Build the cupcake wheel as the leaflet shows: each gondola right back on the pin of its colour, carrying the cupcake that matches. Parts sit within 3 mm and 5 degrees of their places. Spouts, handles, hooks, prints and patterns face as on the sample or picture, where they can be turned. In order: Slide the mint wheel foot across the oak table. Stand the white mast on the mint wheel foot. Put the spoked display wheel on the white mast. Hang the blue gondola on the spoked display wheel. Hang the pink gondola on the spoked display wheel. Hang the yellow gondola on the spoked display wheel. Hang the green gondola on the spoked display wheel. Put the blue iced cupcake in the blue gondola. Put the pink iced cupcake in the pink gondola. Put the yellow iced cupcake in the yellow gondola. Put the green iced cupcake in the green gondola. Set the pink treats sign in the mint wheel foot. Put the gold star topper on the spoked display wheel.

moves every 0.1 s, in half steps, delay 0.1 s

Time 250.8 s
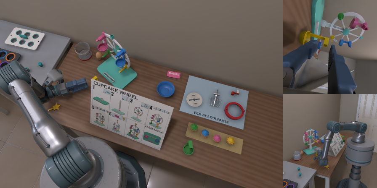C565 R412766400594500533500400499036e369677354

R549500513500500503500
R539500509
R529500506501500502464
R518502503
R510502502
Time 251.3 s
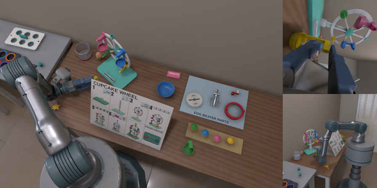C565 R422767403595501532501400499033e375677358

R504500499
hold
R502498496
R500498497
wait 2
R503490497
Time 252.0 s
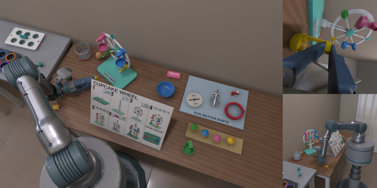C565 R423768403595501533501400499015e376677359

R510482496
R529470494
R551462488502500499500
R576460484503500497500
R595464484
